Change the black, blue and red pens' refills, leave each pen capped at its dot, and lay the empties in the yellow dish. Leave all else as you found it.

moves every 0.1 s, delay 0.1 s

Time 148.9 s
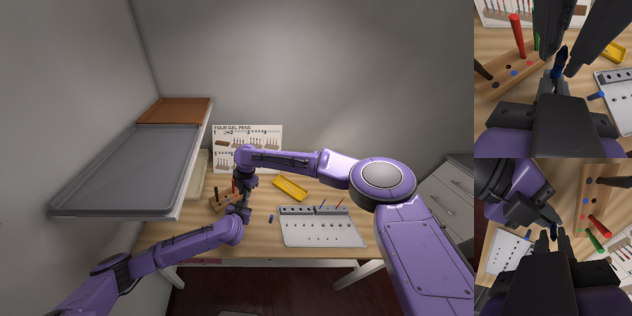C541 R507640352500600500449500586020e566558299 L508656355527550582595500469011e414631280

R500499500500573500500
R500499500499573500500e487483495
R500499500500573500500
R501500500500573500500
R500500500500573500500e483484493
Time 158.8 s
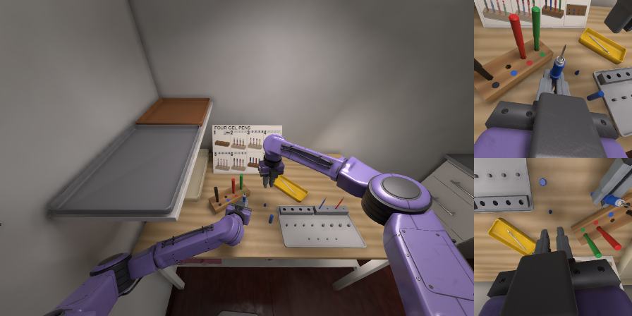C541 R532637364500600492400499495016e578570300 L508656355527550582595500469011e414632280

R481493486479546504500
R479495485480547507500
R477496485481548510500e507506499
R476498485482548512500e521508496
R475499487484548515500
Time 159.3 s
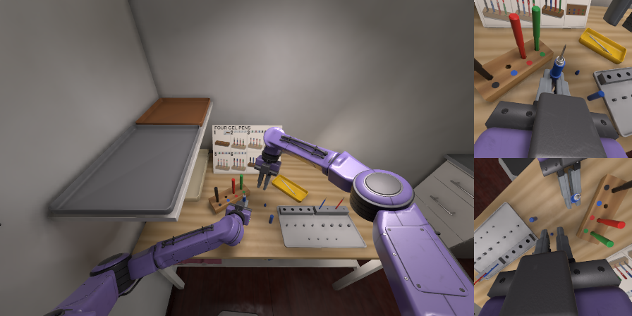C541 R524634357478593471419499558016e576570300 L508656355527550582595500469011e414632280

R475499489486548517500
R474498490489548518500
R476497492491545519500
R478498494494541518500
R481500496497533515500
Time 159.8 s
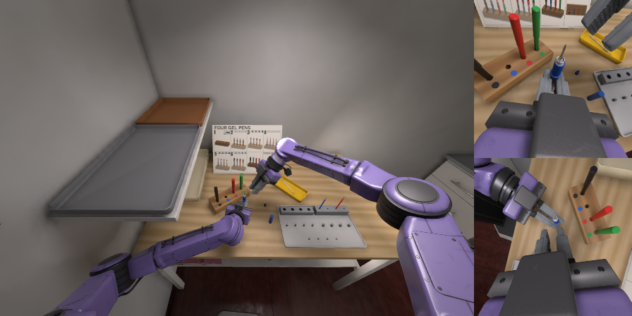C541 R513634353440579483473500596016e593571294 L508656355527550582595500469011e414631280

R482504497499521510500
R482506497500511506500
R482508498
R485508498
hold
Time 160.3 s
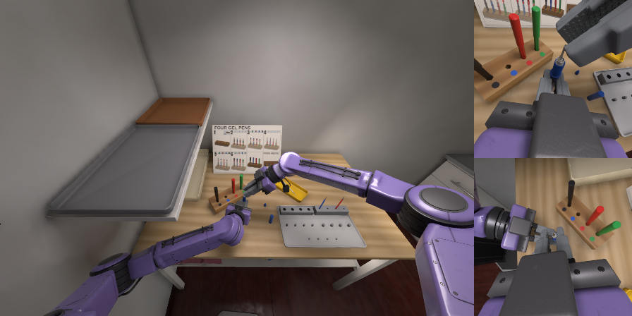C541 R506636352429571498497501600016e596573292 L508656355527550582595500469011e414631280

hold
hold
R500500500
hold
R499500500500500500484
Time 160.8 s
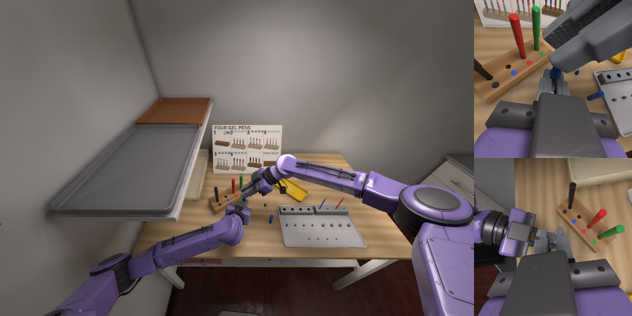C541 R504637352429571498497500600016e596573293 L508656355527550582595500469011e414631280

hold
hold
hold
R500499500
R500493500
R500485500
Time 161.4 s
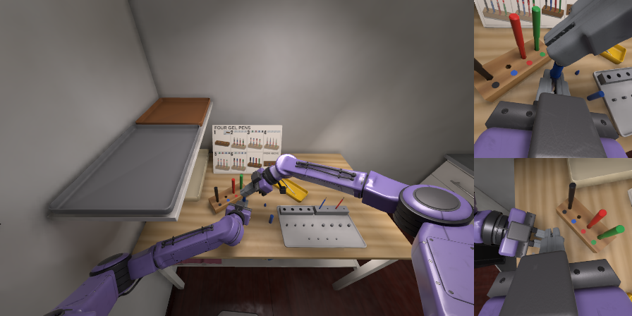C541 R504637352429571498497500600003e596573293 L508656355527550582595500469011e414631280

R500471500e503487497
R500458500e505483495
R500444500
R501436500500499499500
R504437500500497498500
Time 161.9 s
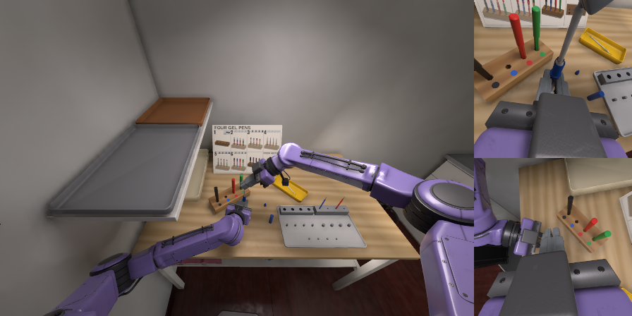C541 R504619352429571498498500600003e597565291 L508656355527550582595500469011e414631280

R510446502499493495500
R526473506498482488500
R544501511498471481500
R559522516499462476500
R565531519501459473500
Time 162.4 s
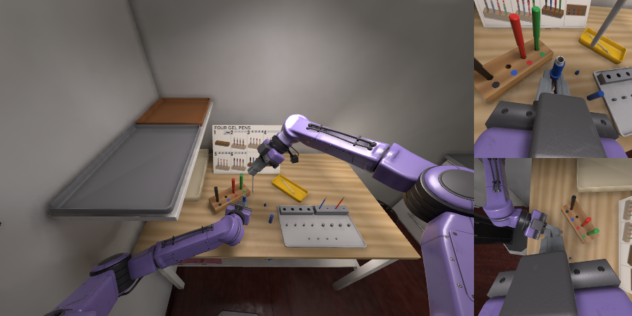C541 R516609355446582480471504596003e589559294 L508656355527550582595500469011e414631280

R568532520505457472500
R568532521508456472500
R568531522511456474500e471515510
R567531524513456475500e488515505
R566531526516456477500e508509500
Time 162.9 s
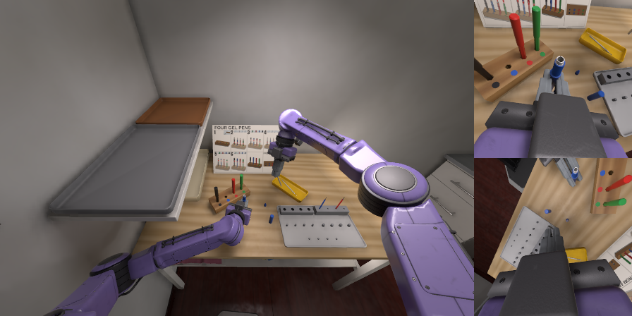C541 R544622364495596472425515564002e574564300 L508656355527550582595500469011e414631280

R563531527518455479500e524504495
R558533527520455482500e538504490
R552536527522454484500e547507486
R546542526523454487500e552512482
R540547525524454490500e554518478
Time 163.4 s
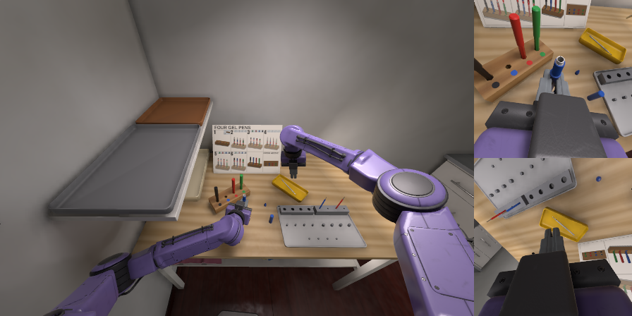C541 R567636375528596507405527514002e588567296 L508655355527550582595500469011e414631280

R533553522524454493500e554523473
R526556520524454496500e550530472
R519555516523456498500
R513550513521461500500
R509539508516469501500
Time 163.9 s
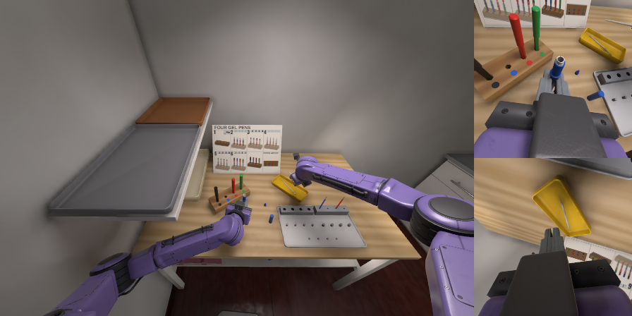C541 R578657383516584551413536467002e605578286 L507655355527550582595500469011e414631280

R505528504511478501500
R502515502
R501508500503494501500
R500503500
hold
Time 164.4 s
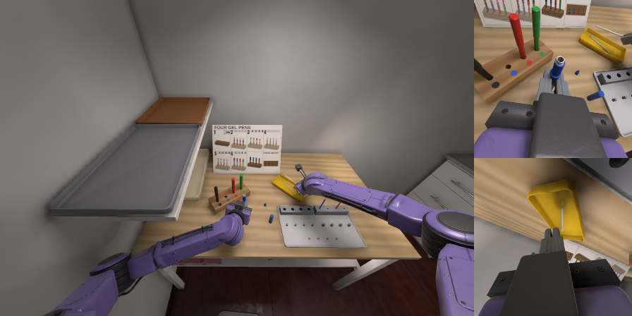C541 R579664384504579561420539455002e609582283 L508655355527550582595500469011e414631280

hold
hold
R501508500
R502515501
R502523502500499499500
R502525502e493516504
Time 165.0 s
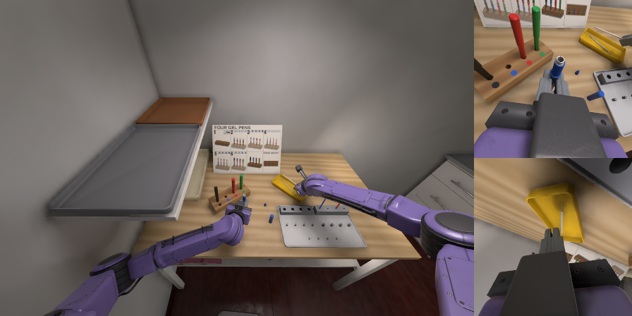C541 R580667385503579561420539454002e608583284 L508655355527550582595500469011e414631280

R501524501
R500519500
R500512500
hold
hold
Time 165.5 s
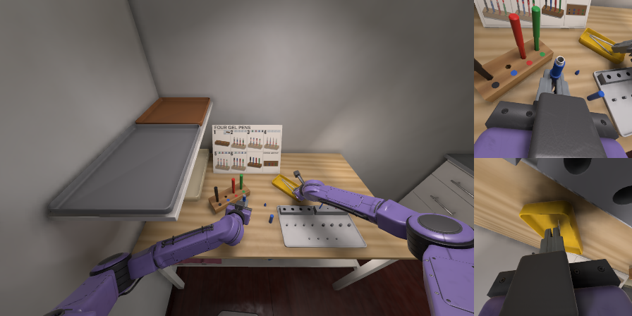C541 R580675385503579561420539454003e606588285 L508655355527550582595500469011e414631280

hold
hold
R500500500500500500514
R500500500500500500507
hold
hold
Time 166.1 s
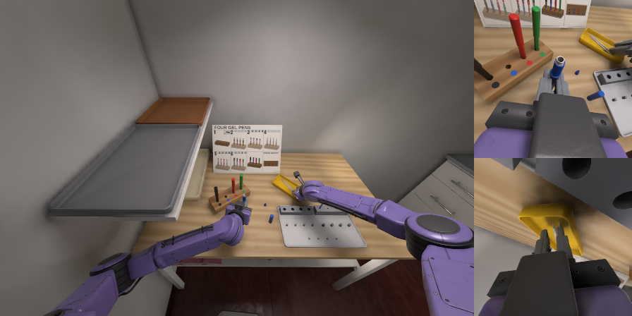C541 R580675385503579561420539454009e606588285 L508655355527550582595500469011e414631280

R500495500
R500488500
R500475499499500500500
R501460499497501499500
R501446498493503497500e507471497
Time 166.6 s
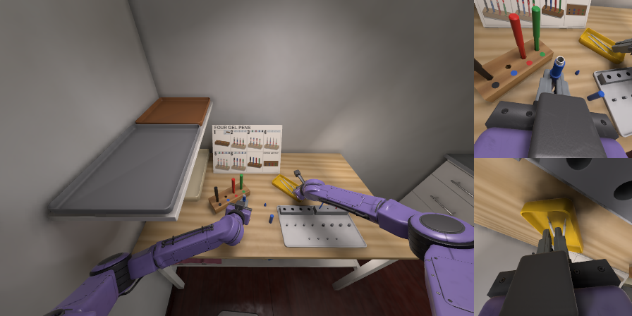C541 R580671385503579561420539454009e608584284 L508655355527550582595500469011e414631280

R502436497489505494500e502467501
R506434491484509493507e498465501
R513437482480512494500e497465501
R522450469476518500500e500471498
R530466456474525507500e506479493
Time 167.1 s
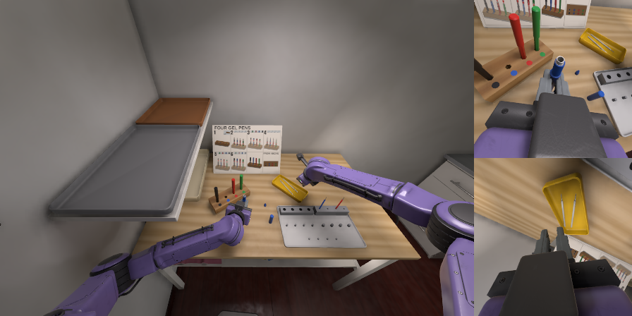C541 R583646381515588545418537456016e608571284 L508656355527550582595500469011e414631280

R536482448473530514500e512487487
R537492444474531518500e517495483
R534500449478528518500
R526507460483521515500
R517514473489514510500
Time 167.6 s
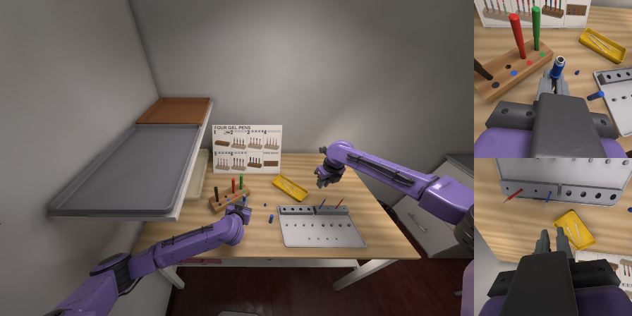C541 R597640361506599508402507483016e615568277 L507656355527550582595500469011e414631280

R509519486
R504518494497503502500
R501512498
hold
hold
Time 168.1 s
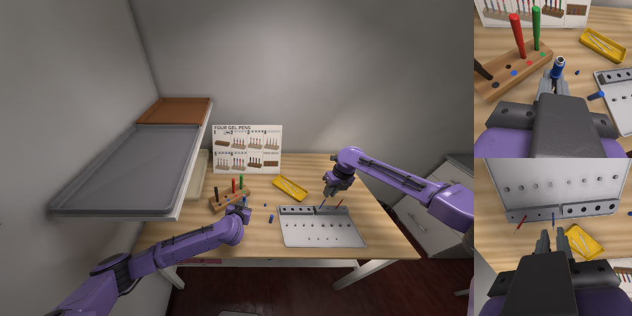C541 R600646356500600500400500492016e616570276 L508656355527550582595500469011e414631280

hold
hold
R500505500500500500496
R501510500
R501514500
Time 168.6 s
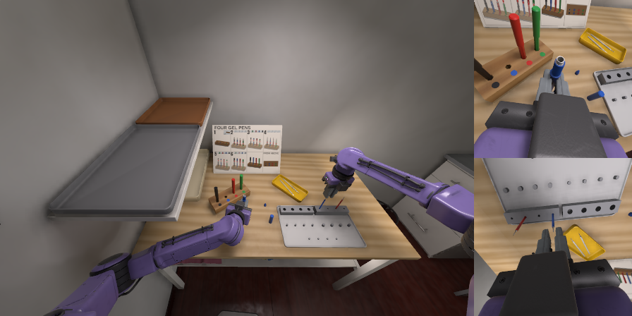C541 R600647356500600500400500492012e616571276 L508656355527550582595500469011e414631280

R501514500
R500510500
R500505500500500500488
R500502500
R500500500
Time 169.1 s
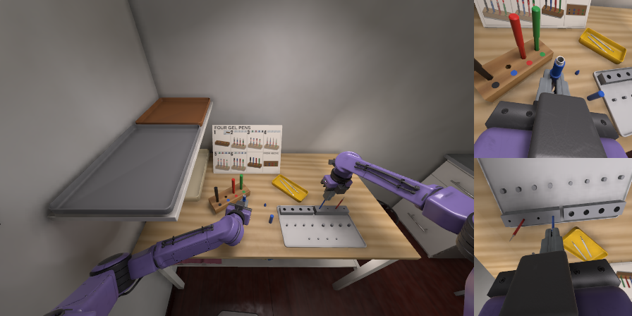C541 R600651356500600500400500492001e615572277 L508656355527550582595500469011e414631280

R500493500
R500483500
R500469500
R500458500e503486494
R500444500e502482495
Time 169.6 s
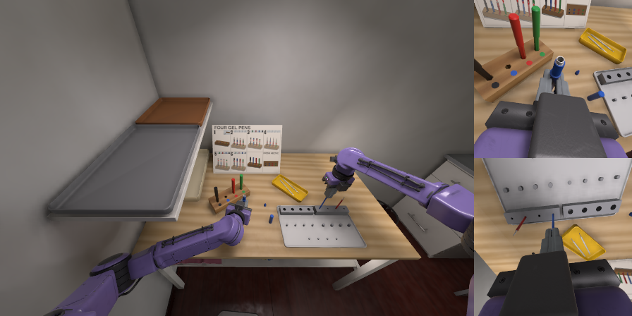C541 R600643356500600500400500492000e616569276 L508656355527550582595500469011e414631280

R500434500e501479494
R497426500e498474496
R492425499e495473498
R478430498
R462440498
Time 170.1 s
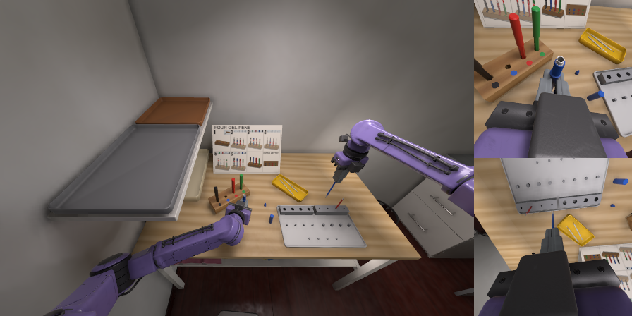C541 R598615356500600501400500492000e615559274 L507655355527550582595500469011e414631280

R444458497
R432475497
R425489496e477485517
R423496496e474488519
R423499496e471490521
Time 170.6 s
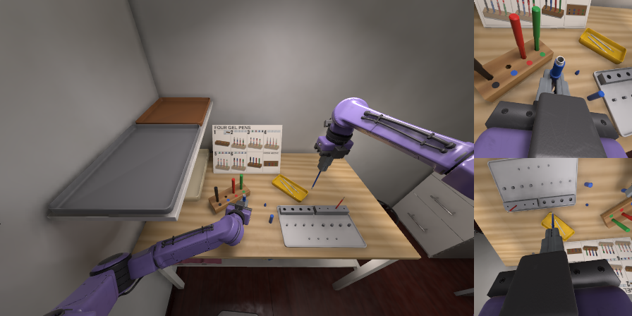C541 R572603355500600500400500492000e607550279 L508655355527550582595500469011e414631280

R423500496e467489521
R422499496e463490522
R422500496e459491522
R422500496e456492521
R422500496e452494520
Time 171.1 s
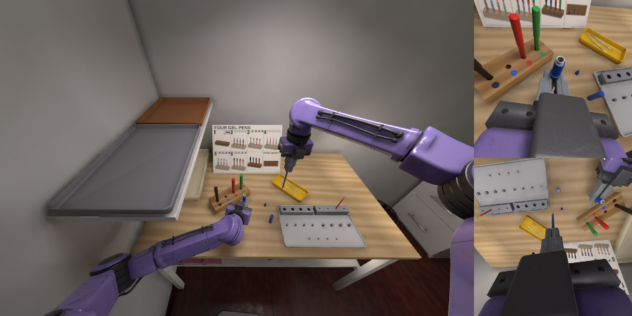C541 R540603354500600500400500492000e591546288 L508655355527550582595500469011e414631280

R422500496e449496519
R425500496e447498517
R435503496e453501513
R449507497
R468512498
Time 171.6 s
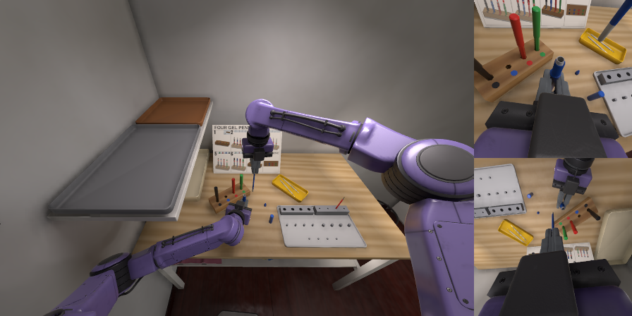C541 R511604352500600500400500492000e572545294 L508655355527550582595500469011e414631280

R484515499
R495512500
R499507500
hold
hold
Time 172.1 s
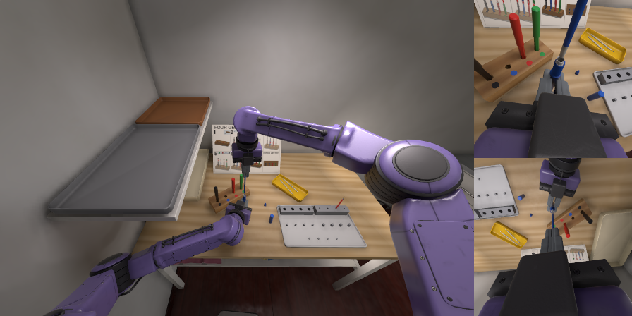C541 R506608352500600500400500492000e568547295 L508655355527550582595500469011e414631280

R500500500
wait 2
R501502501
R501504500
R501505500
R500506500
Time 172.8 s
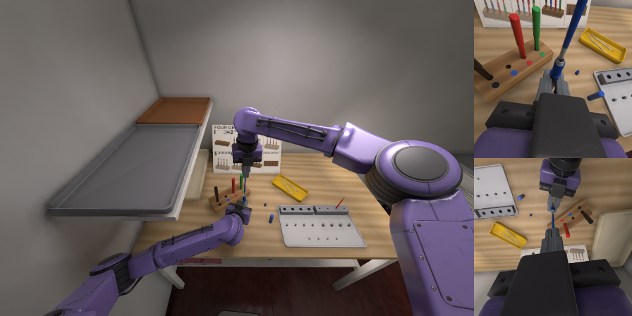C541 R507609352500600500400500492000e569547296 L508655355527550582595500469011e414631280

R500506500
R500505500
hold
hold
hold
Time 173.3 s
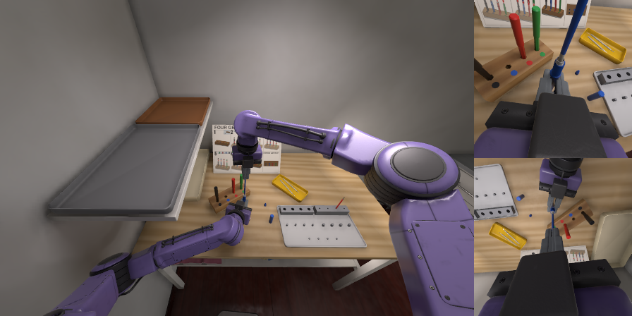C541 R507611352500600500400500492000e569548296 L508655355527550582595500469011e414631280

R500507500
R500516500
R500528500
R500537500
R500542500e500520508
R500544499e501522508
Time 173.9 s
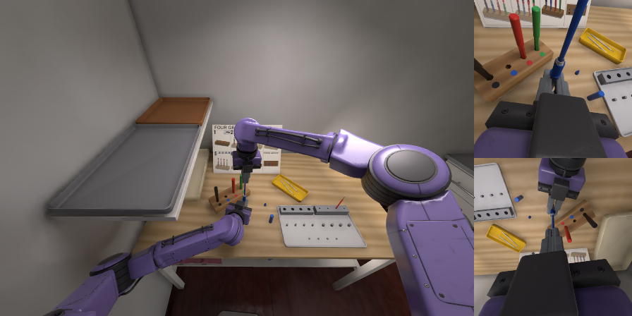C541 R507620352500600500400500492001e569552298 L508655355527550582595500469011e414631280

R500540499500500500500
R500534500
R500526500
R500519500
R500511500
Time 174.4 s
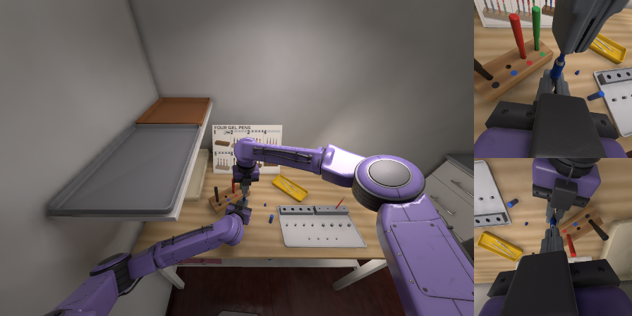C541 R507635352500600500400500492001e569559300 L508655355527550582595500469011e414631280

hold
hold
hold
R500501500500500500514
R500501500500500500511
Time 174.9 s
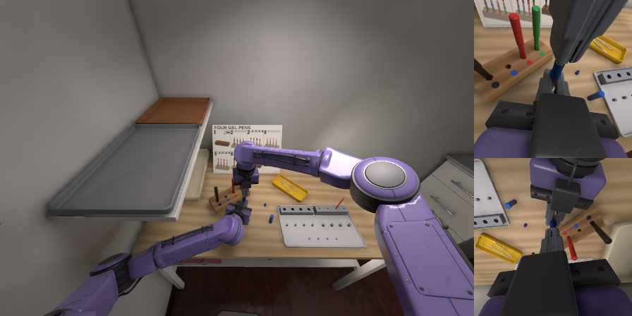C541 R507637352500600500400500492003e568560300 L508656355527550582595500469011e414631280

hold
hold
R500495500
R500486500
R506479503500499500510
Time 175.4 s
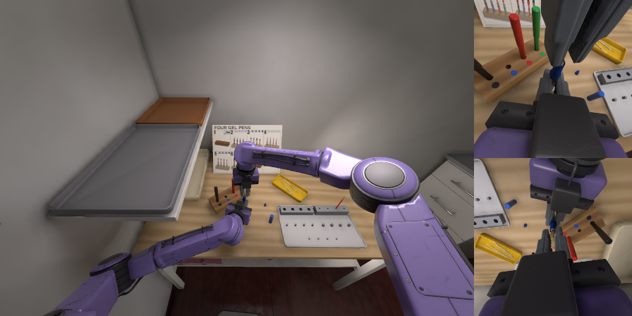C541 R507637352500600500400500492012e569559300 L508655355527550582595500469011e414631280

R517476508500497500500
R534480517500494500500
R550488526500491500500e525505497
R561503531500489500500e528515498
R563519531500488500500e525524501
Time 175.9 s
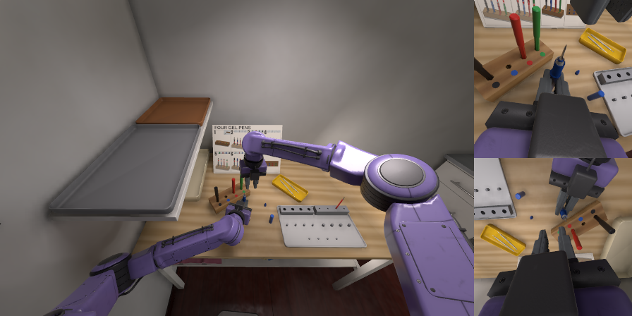C541 R518629358500600500401500485022e576559298 L508655355527550582595500469011e414631280

R553537526500490500500
R536555518
R520568510
R508576504
R502576501e489541504
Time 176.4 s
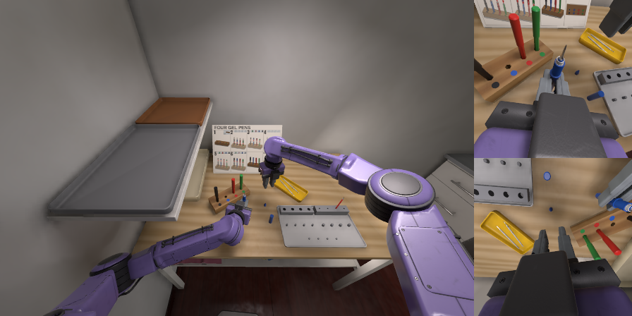C541 R535648367500600499403499475022e579572300 L507655355527550582595500469011e414631280

R500572500e486540503
R499560499e487537502
R499545499
R498528499
R498514500
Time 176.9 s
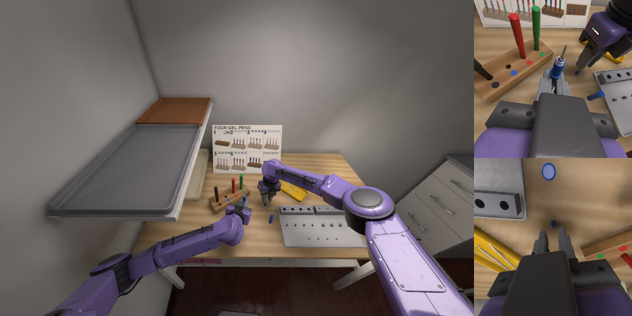C541 R536673367500600499403500475022e574586300 L508655355527550582595500469011e414631280

hold
hold
hold
hold
R501506499
R502512499
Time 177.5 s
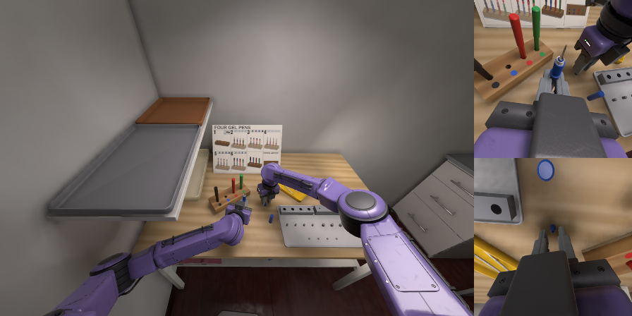C541 R535675367500600500403500475022e574586300 L508655355527550582595500469011e414631280

R502517499
R501517499
R501512500
R500507499500500499478
hold
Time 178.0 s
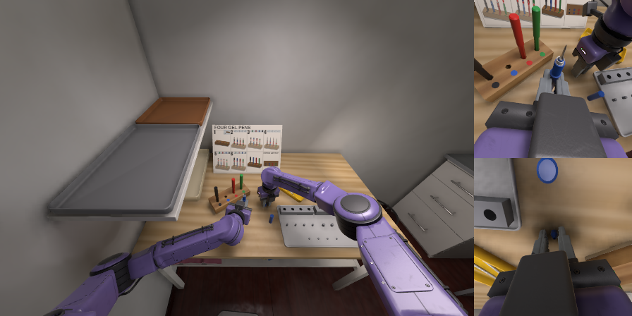C541 R536681367500600500403500475017e572590300 L508655355527550582595500469011e414631280

hold
hold
R500499500
R500493500
R500483500
R500466500
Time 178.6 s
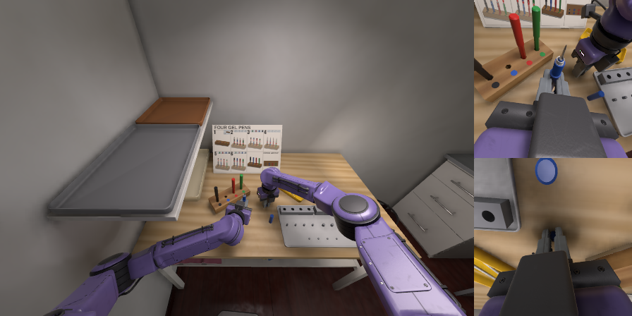C541 R536680367501600500403501475011e572588300 L508655355527550582595500469011e414631280

R500451500
R500438500e518466499
R500432499
R500428499
R499428499
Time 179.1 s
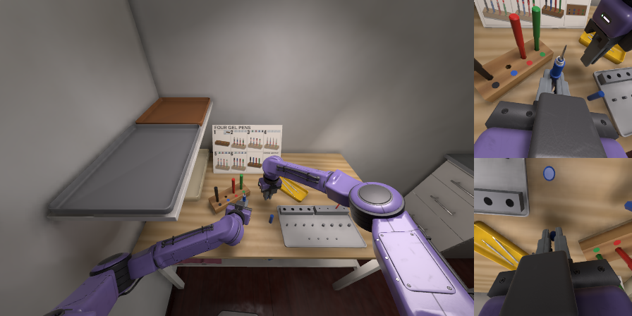C541 R536659367501600501403501475011e579575300 L508656355527550582595500469011e414631280

R493429496
R486433492499498500500e502467495
R476446488499485500500
R469461484499471500500
R460478480499459500500
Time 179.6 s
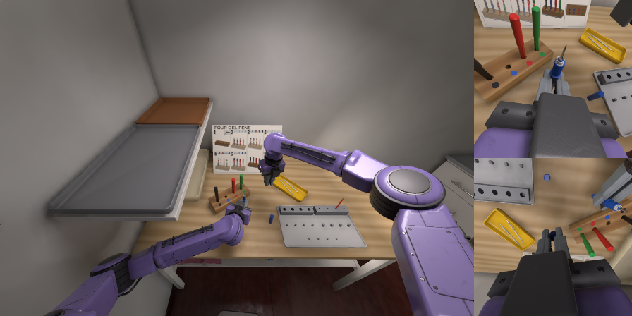C541 R531633364500600500406501467011e580562298 L508656355527550582595500469011e414631280

R454488478500455500500
R451495476500455500500e484505505
R452499476500458500500
R461502480500466500500
R471506485500474501500
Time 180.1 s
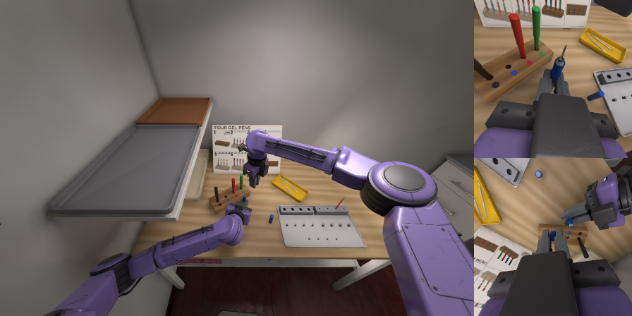C541 R513628355501600500442501419011e574563300 L508656355527550582595500469011e414631280

R483511491500485501500
R492514496
R497511498
hold
hold
